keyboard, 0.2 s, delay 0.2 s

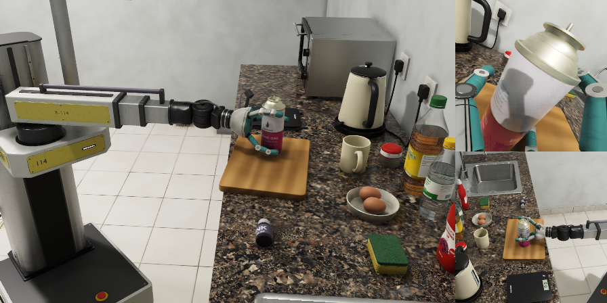R 159 552 1169, 94 5 -33, -33 0 -94, 128, tips 0 -74 147, 61 35 147, -61 36 147. Camera 665, 0 47 88, 100 -1 0

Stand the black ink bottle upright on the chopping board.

> a29 f1 w11 x1
